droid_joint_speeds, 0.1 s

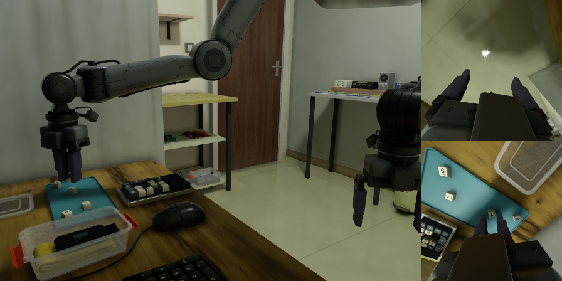R joints 12 22 59 60 -15 -86 -45, 307 -702 49, 0 0 -100, -2 -100 0, 24. L joints -1 1 -44 90 8 -88 36, 321 -11 20, 0 0 -100, 0 -100 0, 94. Torso joints 516. Base. Camera 910 -208 308, -94 -23 -24, -23 97 -1

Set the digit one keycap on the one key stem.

[-0.01, 0.02, -0.03, -0.11, 0.02, 0.10, 0.01, 0.74, 0.00, 0.00, 0.00, 0.00, 0.00, 0.00, 0.00, 0.00, -0.001, 0.000, 0.000, 0.00]
